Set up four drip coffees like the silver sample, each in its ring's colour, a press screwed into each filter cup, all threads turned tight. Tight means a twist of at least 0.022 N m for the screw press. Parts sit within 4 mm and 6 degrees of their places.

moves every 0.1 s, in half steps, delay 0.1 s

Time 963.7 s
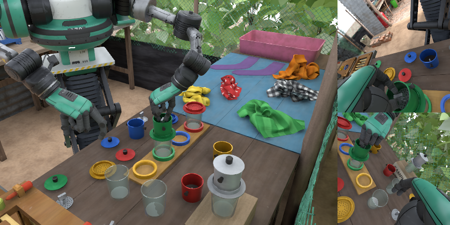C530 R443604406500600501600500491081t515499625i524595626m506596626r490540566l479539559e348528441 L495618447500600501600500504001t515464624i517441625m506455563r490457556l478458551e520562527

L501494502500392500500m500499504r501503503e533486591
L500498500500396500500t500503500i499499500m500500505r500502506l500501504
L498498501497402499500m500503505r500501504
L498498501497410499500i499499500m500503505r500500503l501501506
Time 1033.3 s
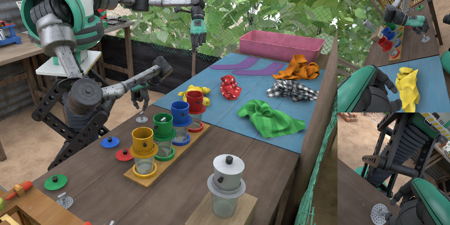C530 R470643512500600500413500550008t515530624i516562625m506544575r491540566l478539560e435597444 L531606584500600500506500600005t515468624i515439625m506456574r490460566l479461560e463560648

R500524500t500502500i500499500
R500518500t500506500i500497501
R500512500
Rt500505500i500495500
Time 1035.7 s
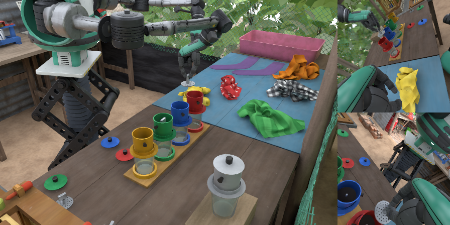C530 R520599494499600500402499520000t515538624i516556625m506544563r490542556l478541551e472547456 L531606584500600500506500600005t515468624i515439625m506456574r490460566l479461560e463560648

R513534494
R503514498499498498500
hold
hold
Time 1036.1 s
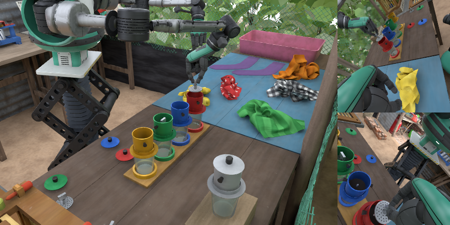C530 R525604492500600500401500516000t515538624i516556625m506545563r489543556l478542551e475546462 L531606583500600500506500600005t515468624i515439625m506456574r490460566l479461560e463561648

hold
hold
R499510498
R496522498
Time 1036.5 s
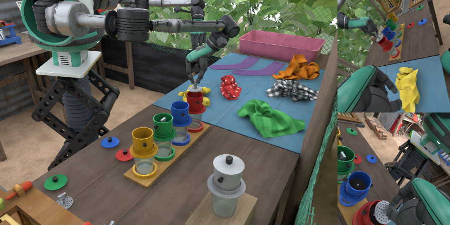C530 R525604493500600500401500516000t515538624i516556625m506545563r489543556l478542551e475546462 L531606584500600500506500600005t515468624i515439625m506456574r490460566l479461560e463561648

R496532498
R499538498
R500538500
R500532500
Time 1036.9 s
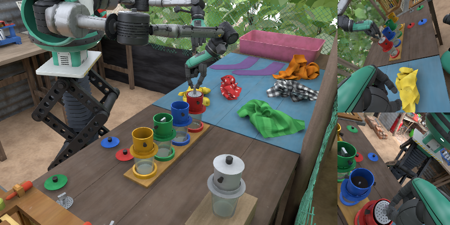C530 R524611492500600500401500516000t515538624i516556625m506545563r489543556l478542551e475550462 L531606583500600500506500600005t515468624i515439625m506456574r490460566l479461560e463561648

R501518502
hold
hold
hold
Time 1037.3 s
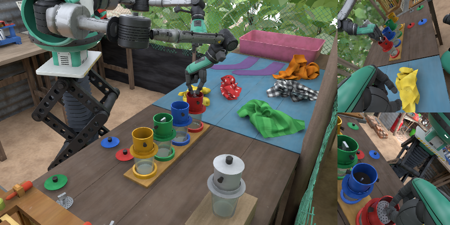C530 R525615492500600500401500516000t515538624i516556625m506545563r489543556l478542551e475552463 L531606584500600500506500600005t515468624i515439625m506456574r490460566l479461560e463561648

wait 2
R497504499
R497508499
R500510500
R500510500
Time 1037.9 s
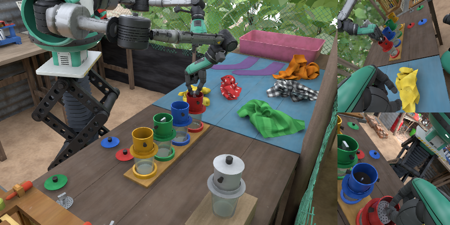C530 R524616492500600500401500516000t515538624i516556625m506545563r489543556l478542551e475552463 L531606584500600500506500600005t515468624i515439625m506456574r490460566l479461560e463561648

R500512500
R499512498
R497510499
R498506501
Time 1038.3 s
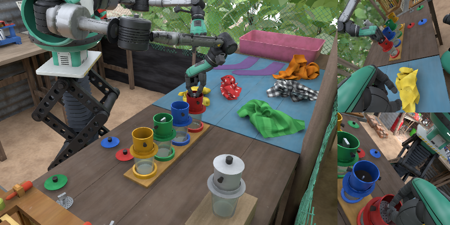C530 R525619492500600500401500516000t515538624i516556625m506545563r489543556l478542551e475554463 L531606584500600500506500600005t515468624i515439625m506456574r490460566l479461560e463561648

R500500500
hold
hold
R500500500
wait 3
R500500500500522500500
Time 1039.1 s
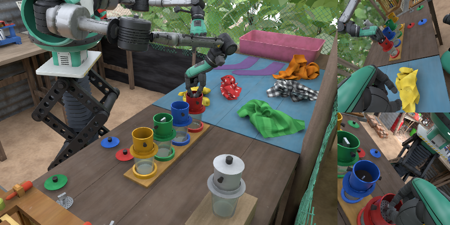C530 R524619492500600500401500516000t515538624i516556625m506545563r489543556l478542551e475554463 L531606584500600500506500600005t515468624i515439625m506456574r490460566l479461560e463561648

R500502500500552500500
R499502498500576500500
R501502497500592500500
R501504497502602499500
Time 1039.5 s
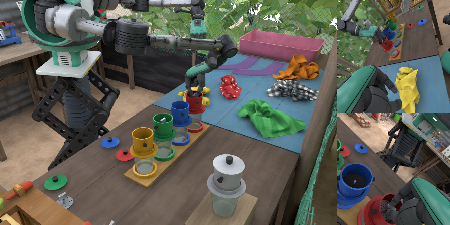C530 R524619492500600499412500547000t515538624i516556625m506545563r489543556l478542551e472555457 L531606584500600500506500600005t515468624i515439625m506456574r490460566l479461560e463561648

R501502497502604499500
R499502498502604499500
R499504498500604500500
R499504498500604500500
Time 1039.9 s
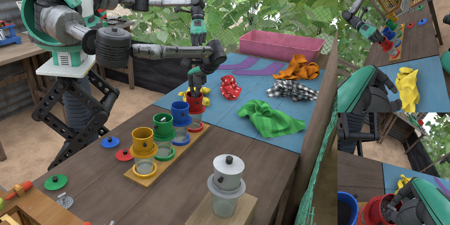C530 R525619492500600499468501595000t515538624i516556625m506545563r489543556l478542551e460557439 L531606584500600500506500600005t515468624i515439625m506456574r490460566l479461560e463561648

R499504498501602497500
R498502497501602497500
R499504498502602499500
R498504501501600497500
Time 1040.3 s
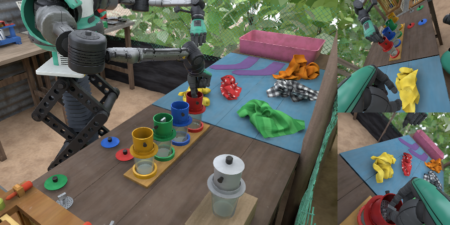C530 R525619492500600499542501591000t515538624i516556625m506545563r489543556l478542551e447555426 L531606584500600500506500600005t515468624i515439625m506456574r490460566l479461560e463561648

R497504502499600498500
R497504502500604500500
R498504501500606500500
R501504502499604498500
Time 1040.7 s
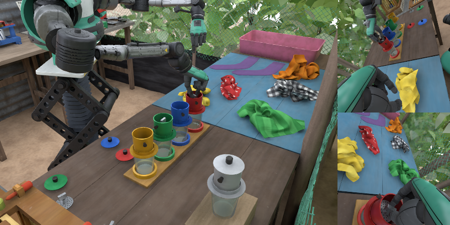C530 R524619492499600499593501537000t515538624i516556625m506545563r489543556l478542551e442554424 L531606584500600500506500600005t515468624i515439625m506456574r490460566l479461560e463561648

R501504502499604498500
R501504502499604498500t503511497i502489496
R500504500497594499500
R498504501496558501500
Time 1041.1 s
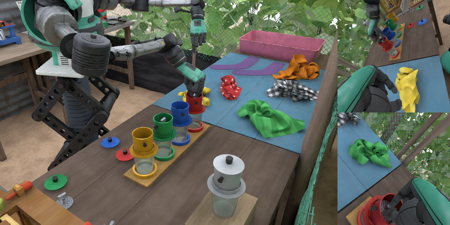C530 R524619492500600501593500462000t515538624i516556625m506545563r489543556l478542551e451559431 L531606583500600500506500600005t515468624i515439625m506456574r490460566l479461560e463561648

hold
hold
R499504498t502511496
Rt501505498i501495498
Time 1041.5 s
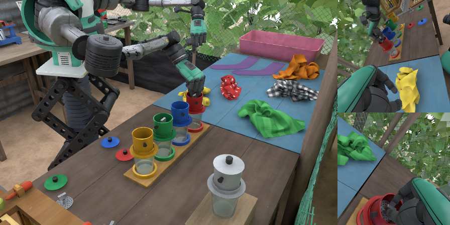C530 R524619492501600500580500440000t516538624i516556625m506545563r489543556l478542551e456561436 L531606584500600500506500600005t515468624i515439625m506456574r490460566l479461560e463561648

R500502500t499500500i500501500
R500500500t500499500
R500496500499496503500t500498500i500501500e501490497
R500486500501474502500t500498500i499502500e486482483
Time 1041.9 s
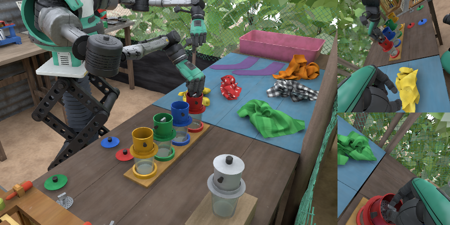C530 R524619492500600500580500440000t515536624i516557626m506545563r489543556l478542551e456561436 L531606584500600500506500600005t515468624i515439625m506456574r490460566l479461560e463561648

R500476500500448500500t500498500i499503500e467476464
R499476498500418500500e448474450
R499482498501398502500t500499500i500501500m500499503r500499502l500499502e437478448
R499490498503396501500t500499500m500500504r500499504l500499503e444480458
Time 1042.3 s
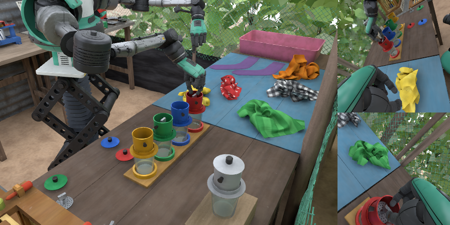C530 R524615492499600499598501482003t515534624i516560625m506545563r489543556l478542551e450556429 L531606584500600500506500600005t515468624i515439625m506456574r490460566l479461560e463561648

R500494500502400499500m500499507r501497505l501498505e460476471
R500498500502408499500m500500504r500499506l501499503
R502496499502414499500m500498505r500500504
R502500499503418501500m500499504r500501503l500500502
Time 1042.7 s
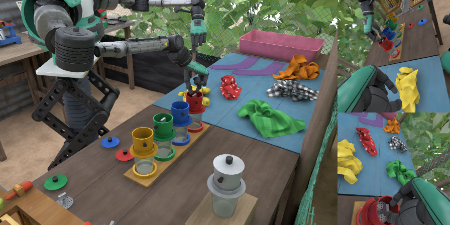C530 R524614492499600499586501551004t515533624i516560625m506544570r490540562l478540556e442552423 L531606584500600500506500600005t515468624i515439625m506456574r490460566l479461560e463561648

R502500499503416501500r500500502
R500500500503414501500m500500502r500500502
R500500500500408500500l501500501
R501500502500398500500r500500501l501500501e560514547
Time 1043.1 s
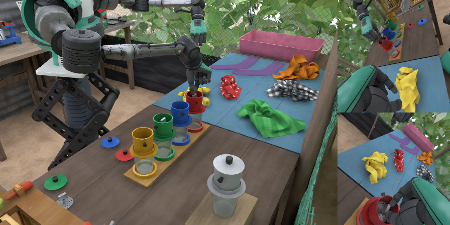C530 R524614492499600499539501592003t515533624i516560625m506543574r490541565l478540558e445554425 L531606583500600500506500600005t515468624i515439625m506456574r490460566l479461560e463561648

R499500503501390502500
R499498503501386502500l500499501
R498502501500388500500e577500584
R499500503500396500500
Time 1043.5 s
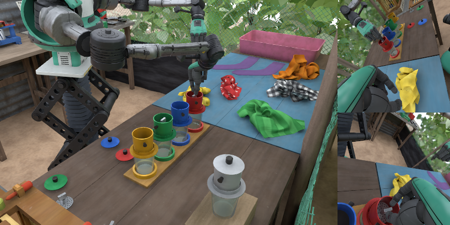C530 R524614492500600500461500592003t515533624i516560625m506543574r490541566l479539559e459557438 L531606583500600500506500600005t515468624i515439625m506456574r490460566l479461560e463560648

R500502500498414501500e552488576
R499512498498440501500
R499518498497466499500t500504500i500496500
R497522499497484499500t500505500i500495500
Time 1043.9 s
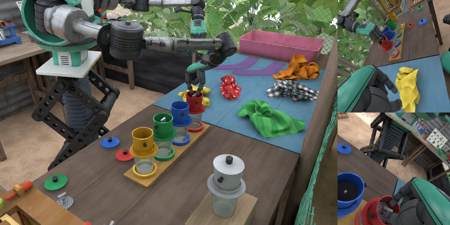C530 R524616492499600501418499558003t515534624i516560625m506543574r490540566l478539559e470556453 L531606584500600500506500600005t515468624i515439625m506456574r490460566l479461560e463561648

R499516498t500505500i501495500
Rt500499500i501496500
Rt500504498i501495498
R500500500t501509497i501491496m500500498r500500497l501501498
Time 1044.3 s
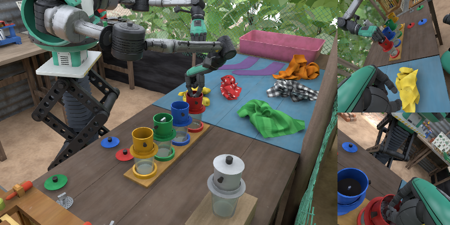C530 R524618492500600500416500554000t515536625i516556626m506543574r490540566l478539559e471557455 L531606584500600500506500600005t515468624i515439625m506456574r490460566l479461560e463561648

Rt501514495i501489495m500500497
Rm500500497r500500497l501501497
R500500500500510500500t502512496m500500497r500500497
R500500500500538500500i502489496m500500497l500500498
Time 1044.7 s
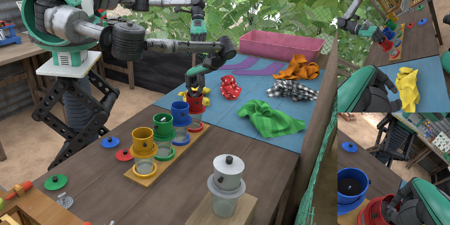C530 R524619492500600500416500555000t515537624i516555625m506543571r490541563l479540556e471557455 L531606584500600500506500600005t515468624i515439625m506456574r490460566l479461560e463561648

R500502500500566500500m500500497r500500497l500500498
R498504501500586500500
R498504501499598498500m500500497r500501497l500501498
R500504500499604498500
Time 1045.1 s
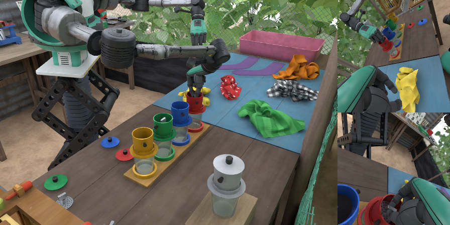C530 R524619492499600499454501589000t515537624i516555625m506543568r490540560l479540554e465559445 L531606584500600500506500600005t515468624i515439625m506456574r490460566l479461560e463561648

R500504500502604499500m500500497r500501498l500501498
R500504500502604499500
R500504500501604497500m500501498r500501498l500501498
R500504500499602498500
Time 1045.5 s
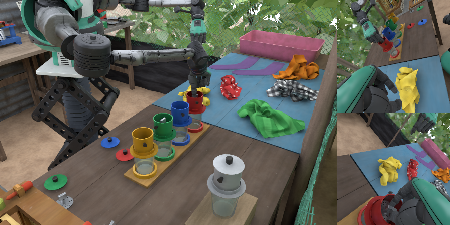C530 R525619493499600499529502596000t515537624i516555625m507544565r490542557l478541552e450559430 L531606584500600500506500600005t515468624i515439625m506456574r490460566l479461560e463561648

R500504500502602499500
R498506501502602499500
R499504503500602500500
R501504502499602498500
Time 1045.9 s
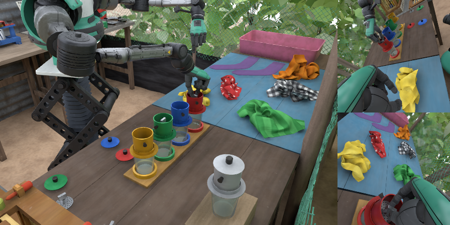C530 R525619493499600500587501550000t515538624i516555625m507545564r490542556l478542551e442556424 L531606584500600500506500600005t515468624i515439625m506456574r490460566l479461560e463561648

R503506501499604498500
R503506501497604499500
R502504499497604499500
R500504500497602499500
